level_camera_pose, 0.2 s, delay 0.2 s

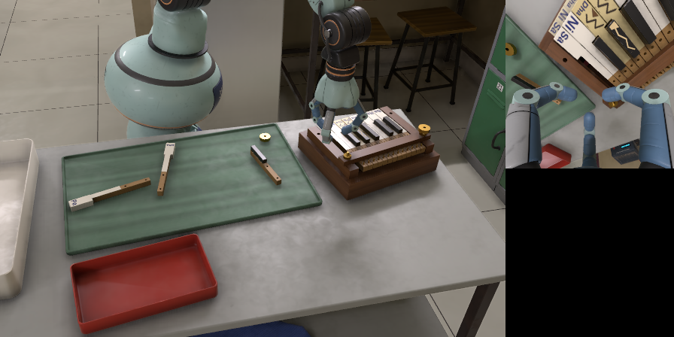R 187 702 997, 0 100 0, 62 0 -79, 40, tips 0 -28 133, 24 14 133, -25 14 133. Base. Camera 818, 1 63 78, 100 -1 0
R547675499500600500562500421040t500500500i500500500m500500500 B500500500

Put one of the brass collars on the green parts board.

R556675491501600500545499411041t500499500
